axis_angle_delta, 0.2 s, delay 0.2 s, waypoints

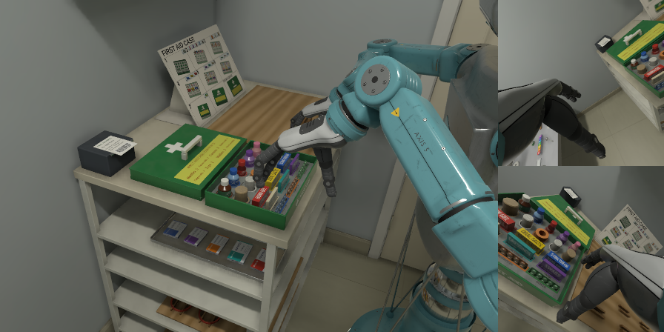R 457 -173 115, 0 0 -100, 98 -21 0, 96, tips 15 -11 123, 21 105 124, 4 104 125. L 441 321 293, 0 0 -100, -100 0 0, 96, tips 15 12 123, 21 -106 124, 4 -106 125. Base. Camera 396 864 680, 19 -81 -55, -97 -26 4

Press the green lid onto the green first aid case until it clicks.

right rotation: 0.47 -0.88 -0.09 0.3; thumb: 0.0 -0.1 0.0; index: 0.0 0.0 0.0; middle: 0.0 0.3 0.0
left position: 0.0 0.0 0.0
base: 0.3 0.5 0.4
